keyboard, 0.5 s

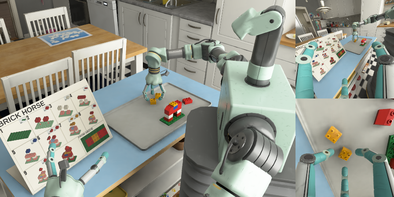R 41 806 1293, 0 100 0, 10 0 -99, 62, tips 0 -39 146, 33 20 147, -33 20 147. L -184 559 542, 7 14 99, 92 -38 -2, 142, tips 0 82 147, 71 -41 147, -71 -41 147. Base. Camera 1676, 1 54 84, 100 -1 0

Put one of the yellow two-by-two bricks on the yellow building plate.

R> a1 f23 s2 q1 x31 thumb 0 16 0 index -15 -8 0 middle 15 -9 0
